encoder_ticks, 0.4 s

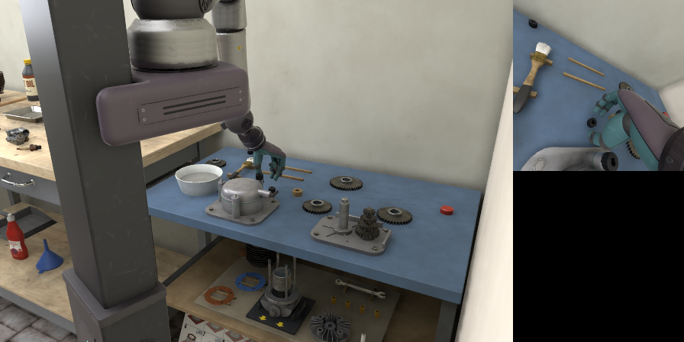R joints -39 84 -2 87 46 -29 -8, 498 262 49, 1 1 -100, 100 -1 1, 35, tips 15 22 124, 24 72 125, 6 72 125, -10 40 66, -21 39 60. Torso joints 950. Base. Camera -314 -638 572, 60 70 -38, 76 -65 -1
1607,3004,2028,3034,2576,1714,1951,35,15,22,124,24,72,125,6,72,125,-10,40,66,-21,39,60,950,0,0,2048

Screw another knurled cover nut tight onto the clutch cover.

1624,3049,2026,2988,2553,1720,1955,35,14,22,125,24,72,125,7,71,126,-10,40,66,-21,39,60,950,0,0,2048
